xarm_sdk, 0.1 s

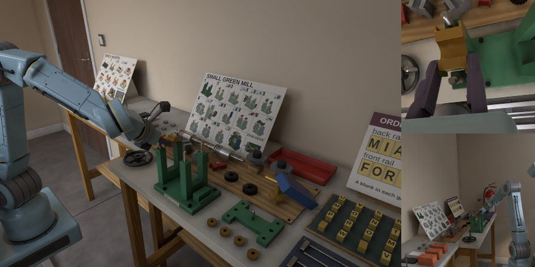R 413 -350 1018, 78 1 -63, 0 -100 -1, 31. Base. Camera -3 -911 1369, 64 64 -42, 70 -71 -1
arm.set_servo_cartesian([412.7, -349.7, 1017.9, -178.6, -51.0, -1.0])
arm.set_gripper_position(363)
base.move(0.0, 0.0, 0.0)

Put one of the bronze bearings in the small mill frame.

arm.set_servo_cartesian([412.8, -349.7, 1013.0, -178.6, -51.0, -1.4])
arm.set_gripper_position(0)
